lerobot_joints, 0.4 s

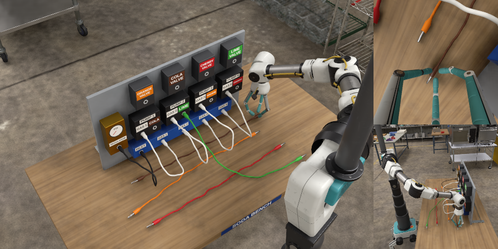R joints 59 59 -84 72 80 -67 27, 554 -535 22, -1 0 -100, 98 -21 -1, 22, tips 0 -18 198, 14 8 198, -16 9 198. Torso joints 468. Base. Camera -214 737 1492, 47 -50 -73, -73 -68 -1
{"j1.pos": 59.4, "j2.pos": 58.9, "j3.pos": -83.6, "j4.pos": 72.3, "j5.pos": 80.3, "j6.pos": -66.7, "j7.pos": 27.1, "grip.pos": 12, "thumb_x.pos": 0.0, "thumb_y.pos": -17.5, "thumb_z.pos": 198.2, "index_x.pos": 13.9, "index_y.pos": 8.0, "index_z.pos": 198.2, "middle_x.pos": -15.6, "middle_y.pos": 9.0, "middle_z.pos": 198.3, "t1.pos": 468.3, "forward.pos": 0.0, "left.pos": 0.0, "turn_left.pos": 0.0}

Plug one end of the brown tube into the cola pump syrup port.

{"j1.pos": 58.8, "j2.pos": 58.0, "j3.pos": -83.9, "j4.pos": 71.0, "j5.pos": 80.3, "j6.pos": -65.7, "j7.pos": 26.7, "grip.pos": 16, "thumb_x.pos": 0.0, "thumb_y.pos": -20.8, "thumb_z.pos": 199.5, "index_x.pos": 17.5, "index_y.pos": 10.0, "index_z.pos": 199.1, "middle_x.pos": -17.6, "middle_y.pos": 9.7, "middle_z.pos": 200.1, "t1.pos": 468.3, "forward.pos": 0.0, "left.pos": -0.1, "turn_left.pos": 0.0}
